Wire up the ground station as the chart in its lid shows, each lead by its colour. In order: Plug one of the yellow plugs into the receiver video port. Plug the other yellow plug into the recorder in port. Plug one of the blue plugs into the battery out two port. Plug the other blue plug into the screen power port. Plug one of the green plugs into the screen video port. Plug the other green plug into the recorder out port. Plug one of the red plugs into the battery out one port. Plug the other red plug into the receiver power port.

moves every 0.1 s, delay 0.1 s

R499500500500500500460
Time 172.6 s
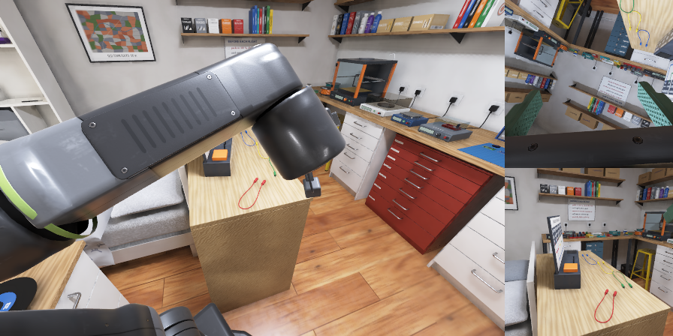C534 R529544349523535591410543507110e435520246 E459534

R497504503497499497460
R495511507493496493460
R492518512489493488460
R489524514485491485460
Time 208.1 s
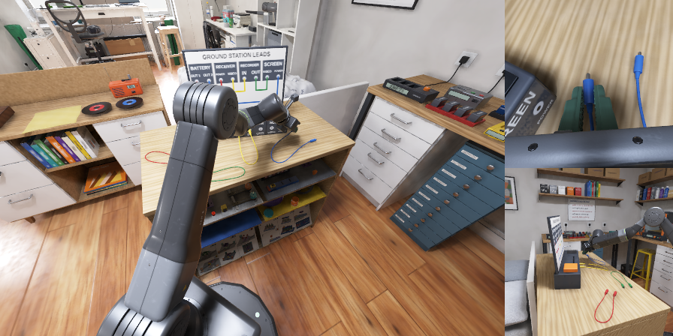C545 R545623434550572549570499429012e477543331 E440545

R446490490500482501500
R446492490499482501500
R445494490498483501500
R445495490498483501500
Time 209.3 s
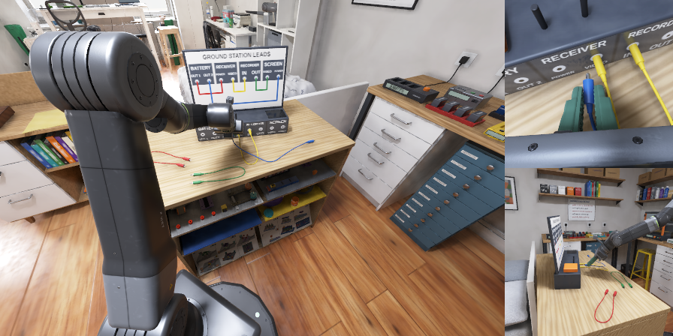C545 R474622420501575567600499500012e455523309 E440545

R456510495503486501500
R465508501503489501500
R479506506501493500500
R490503508500496500500
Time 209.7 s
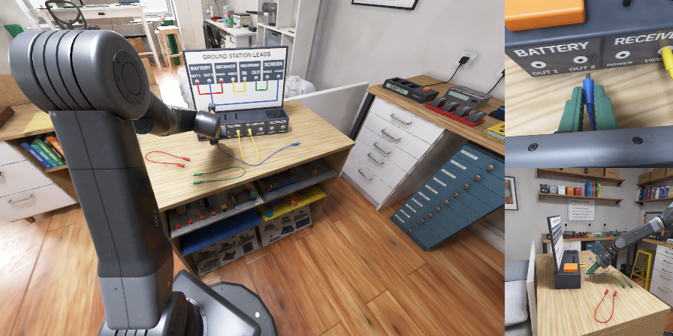C545 R459626421489572568599500516012e452524310 E440545

R497500505
R499499501
hold
hold
hold
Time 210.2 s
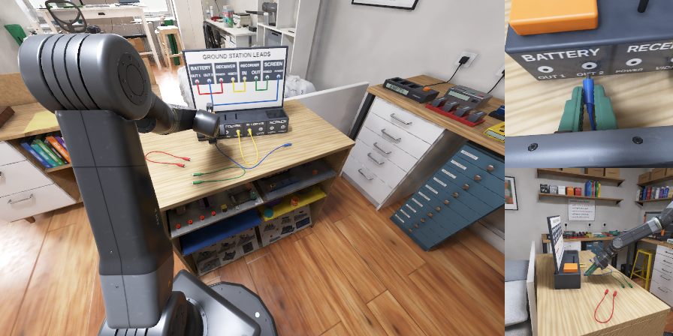C545 R458626422488572568598500517012e452524311 E440545

hold
R501499499
hold
hold
R500499499
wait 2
R500499500
R500499503
R500499504
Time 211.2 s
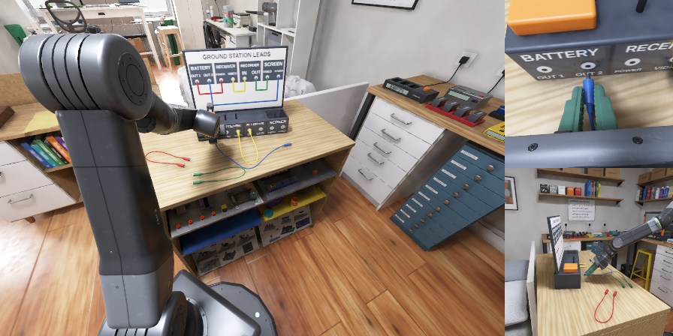C545 R459626422488572568598500517012e452524312 E440545

R499499504
R499499505
R499499505
R499499505
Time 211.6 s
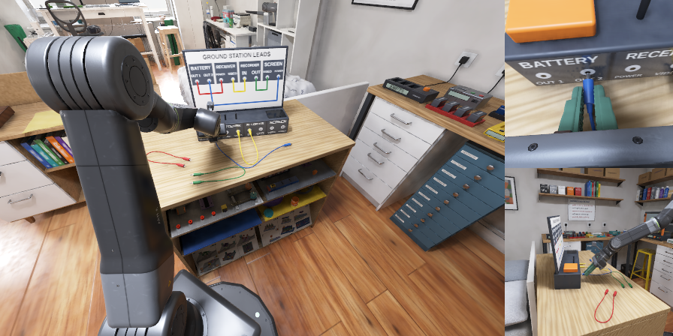C545 R459626424488572568598500517012e452525313 E440545

R498499505
R498498506
R498498508
R498498509
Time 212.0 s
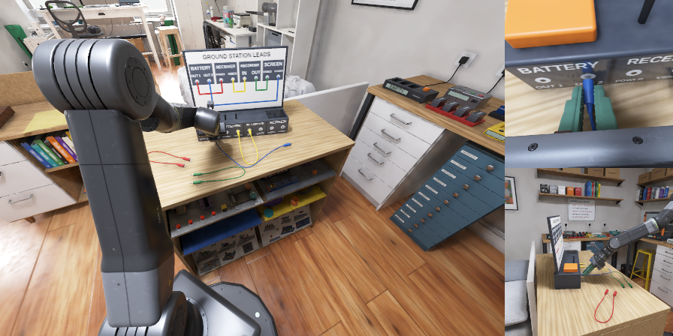C545 R458626426488573567598500517012e451526315 E440545

hold
hold
R499498501
R499498498
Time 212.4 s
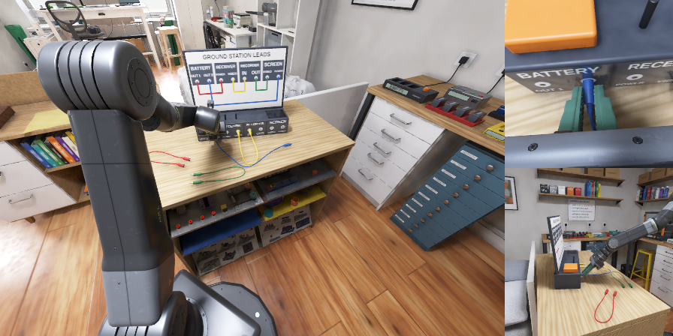C545 R458626427488573567598500517012e451526315 E440545

hold
R499498498
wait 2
R499498498501500500522
hold
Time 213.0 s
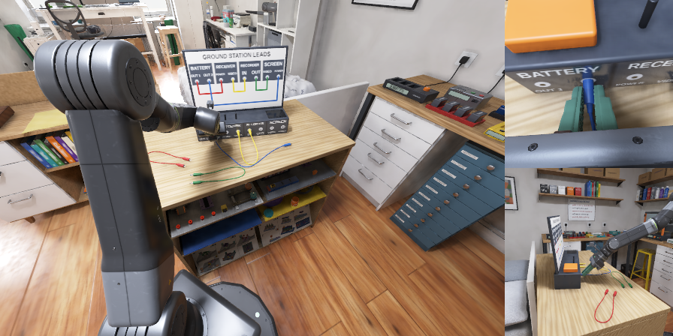C545 R458626427489572568599500517012e451526314 E440545

hold
hold
hold
hold
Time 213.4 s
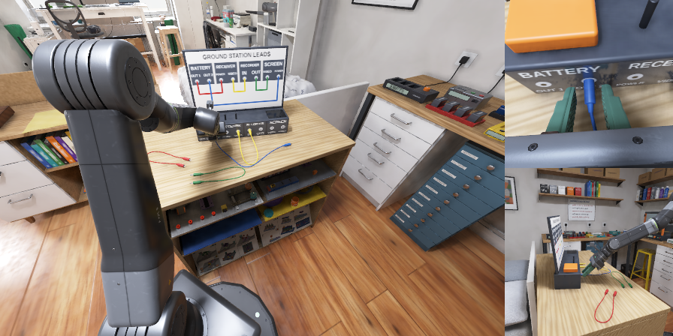C545 R458626427489572568599499517034e451526314 E440545

R501496497500501500500
R503487492500503500500
R510482488499507500500
R521483487498512500500
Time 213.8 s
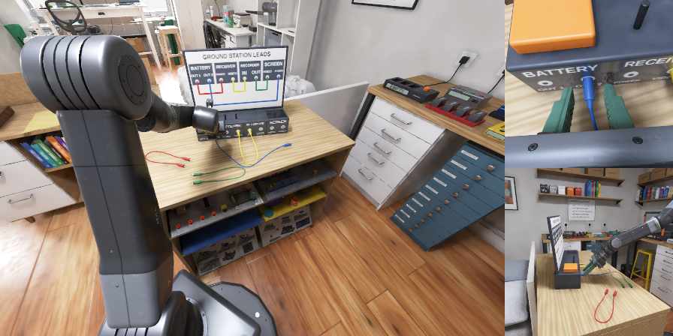C545 R460622424492573568599500512034e451524310 E440545

R534490490497518500500
R546497493497524500500
R553502495498527500500
R555503497500528500500
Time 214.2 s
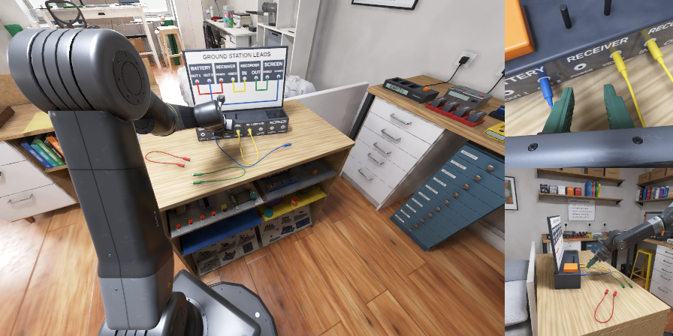C545 R478620421514576564598500479034e454523310 E440545

R556503496502528499500
R556503496503528499500
R556503495503529498500
R556502495502529498500
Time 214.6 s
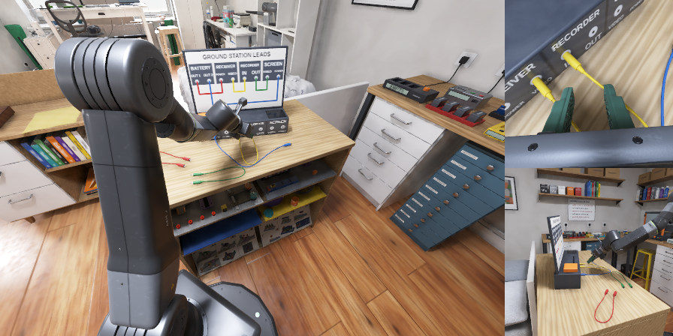C545 R500621420537574557584500446034e458526313 E440545

R555502495501528499500
R554503494501528500500
R549503493501526499500
R540503494500522499500
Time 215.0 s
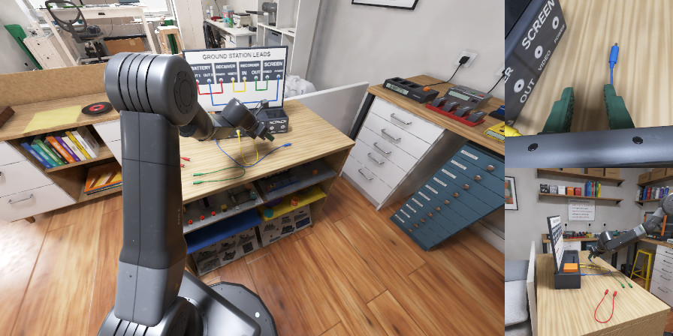C545 R526623418559573535551500414034e466533323 E440545

R526501496500515500500
R511500498
hold
hold
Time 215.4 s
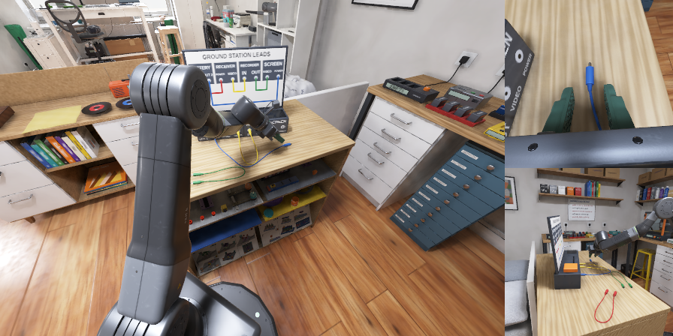C545 R533623417563573527539500408034e468536326 E440545

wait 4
R499500499
hold
R499499500
hold
R501501500
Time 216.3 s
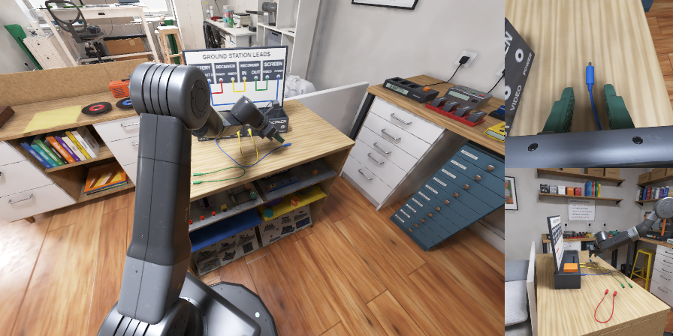C545 R533624417563573527539500408034e468536326 E440545

R507508502500502500500
R514516504500503500500
R517520506500502500500
R516518506500502500500
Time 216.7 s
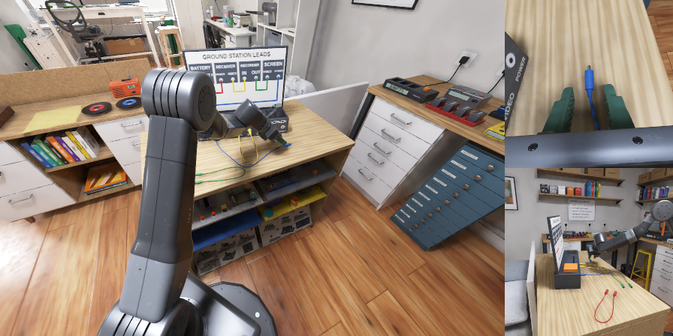C545 R537629418564573525537500407034e470539329 E440545

R513514504
R509509502
R504504501
hold
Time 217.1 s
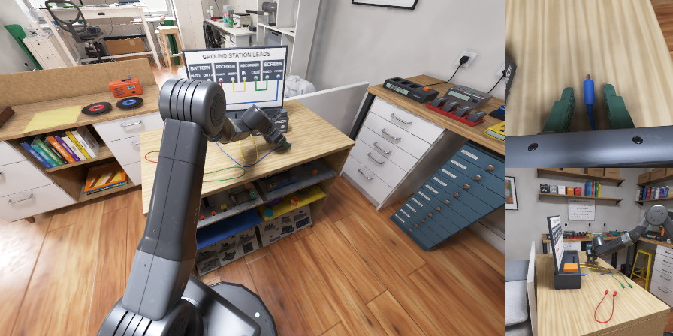C545 R542634420564573524535500406034e474545334 E440545

hold
hold
R500499499500500500467
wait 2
R499500499
hold
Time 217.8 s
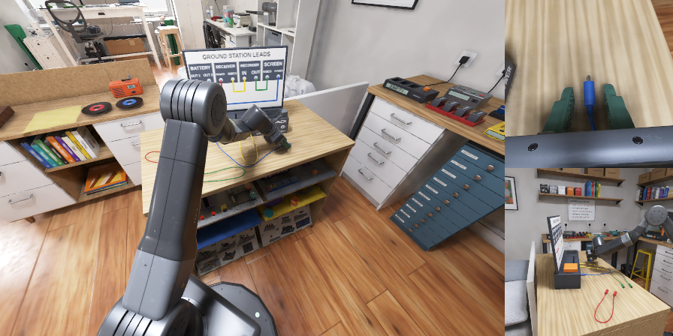C545 R542634420564573524535500406015e474545334 E440545

hold
hold
hold
R495492499500493500500
R492485500500486500500
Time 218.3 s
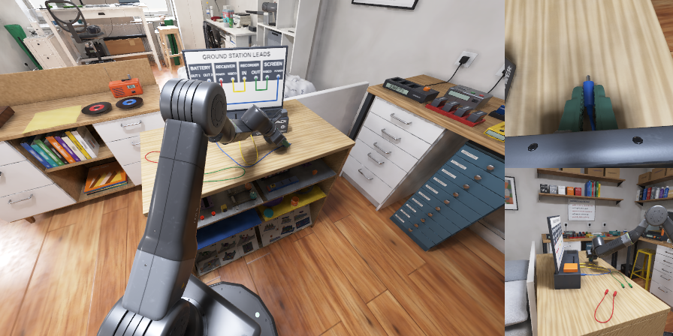C545 R541634420563573526539499408012e474544333 E440545

R494483503501479500500
R496488507500475500500
R499492509500472500500
R501494510500472500500
